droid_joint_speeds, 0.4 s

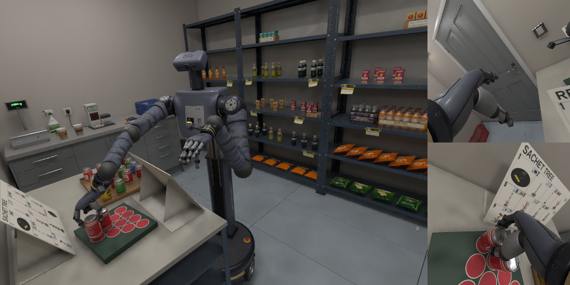R joints 76 3 -85 32 42 -73 83, 752 -148 116, 0 0 -100, 71 -70 0, 45, tips 15 17 124, 24 77 126, 6 77 125, -10 43 56, -22 41 51. L joints 22 15 -4 137 7 -86 13, 539 225 328, 57 0 -82, -82 0 -57, 96, tips 15 12 123, 21 -106 124, 4 -106 125, -13 -107 122, -28 -104 102. Torso joints 802. Base. Camera 1188 694 694, -82 -45 -34, -45 89 -9

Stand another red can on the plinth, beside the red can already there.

[-0.03, 0.02, -0.01, 0.03, -0.02, 0.01, 0.03, 0.68, 0.000, 0.000, 0.000, 0.000, 0.000, 0.000, 0.000, 0.000, 0.000, 0.000, 0.000, 0.000, 0.000, 0.000, 0.000, 0.00, 0.00, 0.00, 0.00, 0.00, 0.00, 0.00, 0.00, 0.000, 0.000, 0.000, 0.000, 0.000, 0.000, 0.000, 0.000, 0.000, 0.000, 0.000, 0.000, 0.000, 0.000, 0.000, 0.000, 0.000, 0.000, 0.000]
